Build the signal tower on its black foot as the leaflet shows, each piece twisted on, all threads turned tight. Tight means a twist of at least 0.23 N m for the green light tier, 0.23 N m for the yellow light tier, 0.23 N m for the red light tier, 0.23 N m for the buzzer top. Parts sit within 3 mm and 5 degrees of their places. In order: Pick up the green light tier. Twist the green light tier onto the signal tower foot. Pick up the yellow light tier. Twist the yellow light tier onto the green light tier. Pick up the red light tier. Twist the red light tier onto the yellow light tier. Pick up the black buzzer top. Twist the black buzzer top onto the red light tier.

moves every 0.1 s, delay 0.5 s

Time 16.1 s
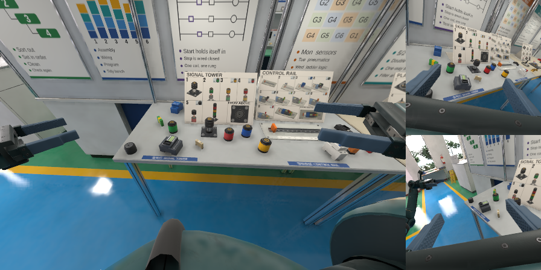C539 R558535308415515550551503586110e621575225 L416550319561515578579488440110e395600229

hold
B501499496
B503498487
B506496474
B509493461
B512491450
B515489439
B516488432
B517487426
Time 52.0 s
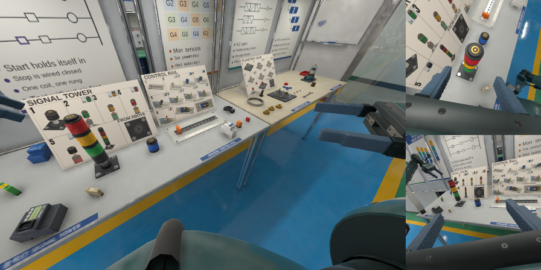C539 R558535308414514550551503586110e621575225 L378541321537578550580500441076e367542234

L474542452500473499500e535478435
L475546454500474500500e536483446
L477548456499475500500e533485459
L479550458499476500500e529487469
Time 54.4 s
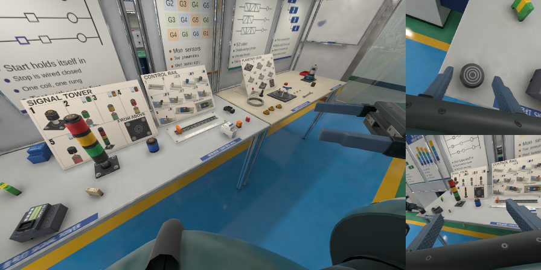C539 R558535308415515550551503586110e621575225 L340611252460579545575500567070e389529168

hold
L500500500500499500460
L500500500500499500460
L500500500500500500460
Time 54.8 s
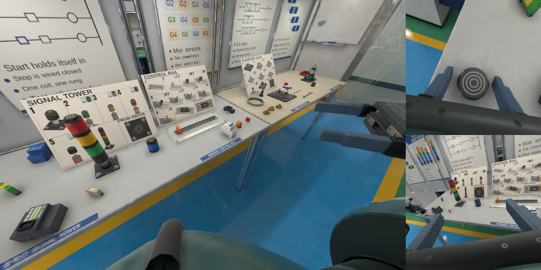C539 R558535308415515550551503586110e621575225 L338617254459579545574500567070e385533171

L500500500500500500460
L500500499500500500460
L500500500500500500490
L500500500500500500490
L500500500500500500490
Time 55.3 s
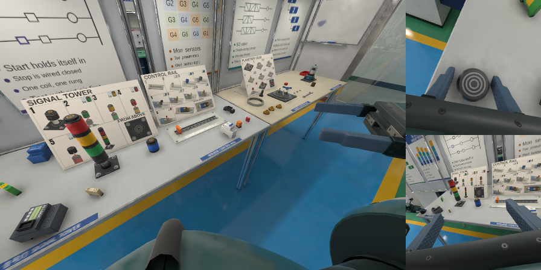C539 R558535308415515550551503586110e621575225 L338617255459579545574500567056e385534171

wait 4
L502482503
L506463507500501500500
L513449515499502500500
L520446524499502500500
L526448532500503500500
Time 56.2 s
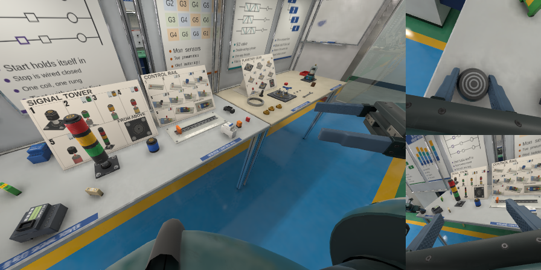C539 R558535308415515550551503586110e621575225 L338617254459579545574500567049e385533171

L530453536500504500500
L533457540500504500500
L534460542500504500500e478511524
L536463544501504500500
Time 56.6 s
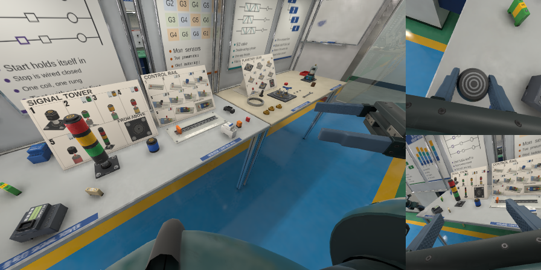C539 R558535308415514550551503586110e621575225 L342601259460580545575500566049e388526170

L536466545501504500500
L538468546500504500500
L538469547500504500500
L538471547500504500500
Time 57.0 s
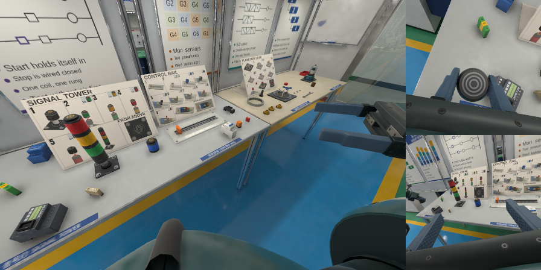C539 R558535308415514550551503586110e621575225 L354581275462580547578501563049e382528177

L539472548500505500500
L540473548500505501500
L539474547501504501500
L537477545501504500500
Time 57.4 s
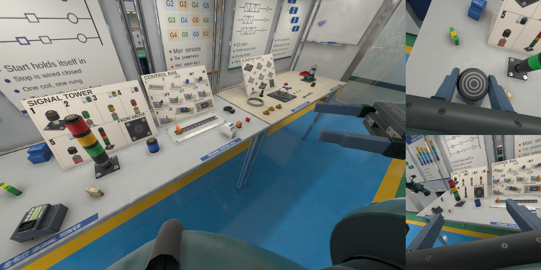C539 R558536308415515550551503586110e621575225 L370567294465580549582500558049e370534198

L532481539500503500500e513497559
L524486529500503500500
L516490519
L508495510
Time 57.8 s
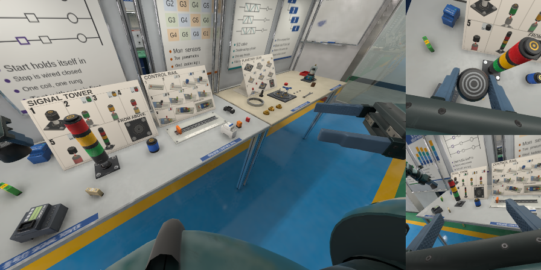C539 R558535308415515550551503586110e621575225 L386555314468580551585501552049e366541232

hold
hold
L500500499
L499500502
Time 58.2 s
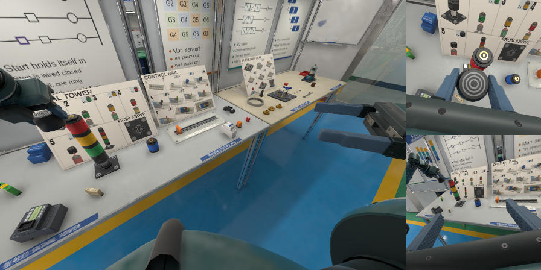C539 R558535308415515550551503586110e621575225 L398548329470580553587501549049e371540251

L493501512
L487502523
L485504528501501500500
L486506527
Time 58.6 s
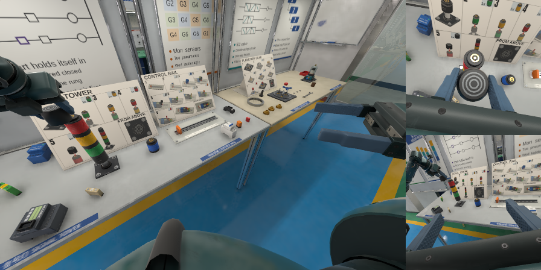C539 R558535308415515550551503586110e621575225 L400547330470580553587500548049e372540253

L489508519501500500500
L494509511
L498509505
L500508502
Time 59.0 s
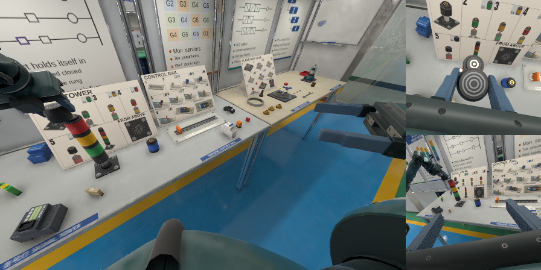C539 R558535308415515550551503586110e621575225 L396548337471580553587500548049e373540255

L500508500
L500508499
L500506499
hold
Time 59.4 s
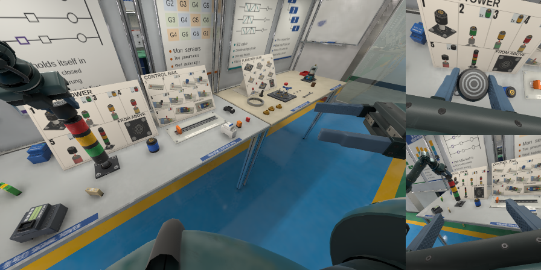C539 R558535308415515550551503586110e621575225 L392551344471579553588500548049e374542257

hold
L500503501500507500500
L501503502500515500500
L501503502500524500500
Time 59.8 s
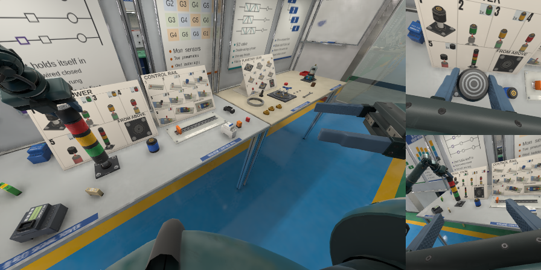C539 R558535308415514550551503586110e621575225 L392554344471579554588499548049e373543256

L502503501500530500500
L503503501500535500500
L503503500500538500500
L503503500500539500500
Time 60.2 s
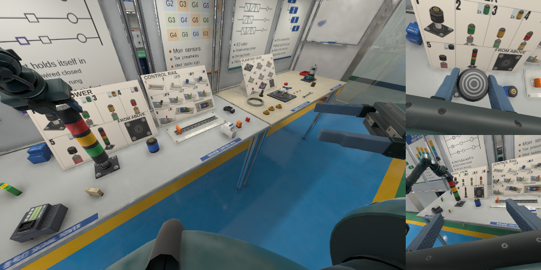C539 R558535308415514550551503586110e621575225 L392554344477579557592500539049e372543254

L502503499500539500500
L501503499500539500500
L501502499501539500500
L500502498501538500500
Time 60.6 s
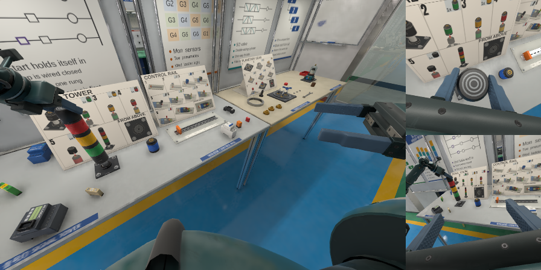C539 R558535308414514550551503586110e621575225 L394554345506579561600499492049e370544248

L499502498501535500500
L498502499501526500500
L497502500501518500500
L496502500501511501500
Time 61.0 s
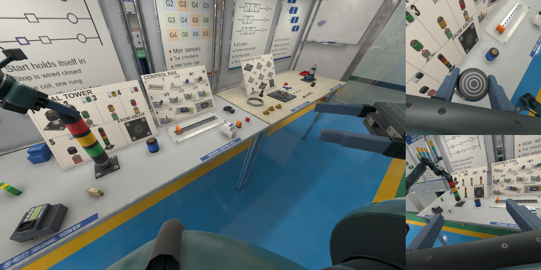C539 R558535308415514550551503586110e621575225 L396554344537579548580499440049e371546251

L496502501501507501500
hold
hold
L496502501500502501500
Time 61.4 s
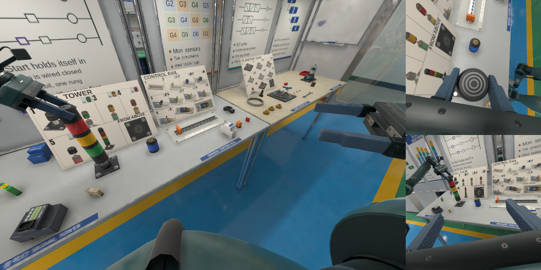C539 R558535308415514550551503586110e621575225 L397554343553579530551499414049e375545260

hold
hold
L499501501500500500500
hold
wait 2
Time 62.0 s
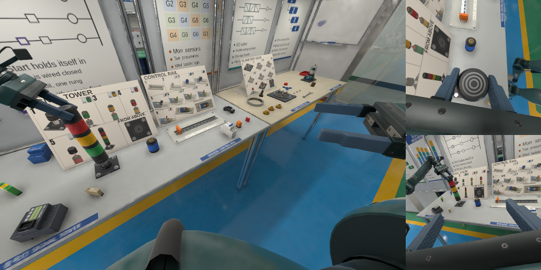C539 R558535308414514550551503586110e621575225 L397554343555579528546499411049e376544261

L500500500
hold
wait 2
L500500501500500500527
hold
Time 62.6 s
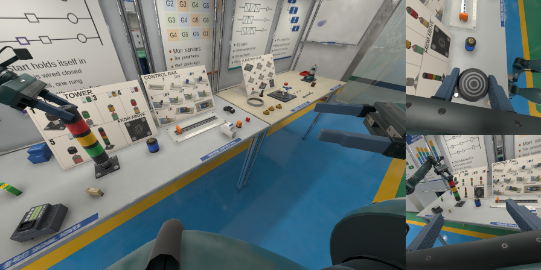C539 R558535308415514550551503586110e621575225 L397554343555579528546499411049e376544261

hold
hold
L500500499
hold
hold
